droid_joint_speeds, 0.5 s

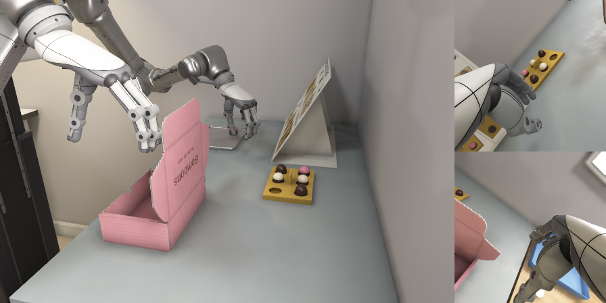R joints 16 27 -10 144 20 -115 33, 490 -277 268, 0 0 -100, 100 0 0, 104, tips 9 -10 133, 25 112 135, 7 113 135, -11 113 131. L joints 7 35 -22 120 27 -70 15, 552 257 96, 4 -1 -100, -92 39 -4, 36, tips 14 -24 135, 25 -77 136, 7 -77 136, -11 -43 71. Torso joints 833. Base. Camera 773 -688 431, -25 89 -38, 97 26 -2

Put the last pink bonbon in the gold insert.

[0.00, 0.00, 0.00, 0.00, 0.00, 0.00, 0.00, 0.00, 0.000, 0.000, 0.000, 0.000, 0.000, 0.000, 0.000, 0.000, 0.000, 0.000, 0.000, 0.000, -0.27, 0.55, 0.31, -0.11, 0.87, 0.42, -0.70, 0.65, 0.000, 0.000, 0.000, 0.000, 0.000, 0.000, 0.000, 0.000, 0.000, 0.000, 0.000, 0.000, -0.001, 0.000, 0.000, 0.000]
